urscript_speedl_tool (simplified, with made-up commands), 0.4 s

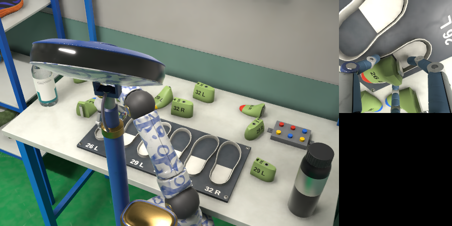R -250 1114 1240, 2 100 2, -100 3 -2, 72, tips 0 -47 147, 33 19 146, -41 24 147. Base. Camera 1156, 0 65 76, 100 -1 0

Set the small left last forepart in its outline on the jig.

speedl(in_tool([0.000, 0.000, 0.000, 0.00, 0.00, 0.00]), a=5)
rq_move(127)
set_thumb([0.000, 0.010, 0.000])
set_index([0.000, -0.001, 0.001])
set_middle([0.014, -0.007, 0.000])
set_base([0.000, 0.000, 0.000])
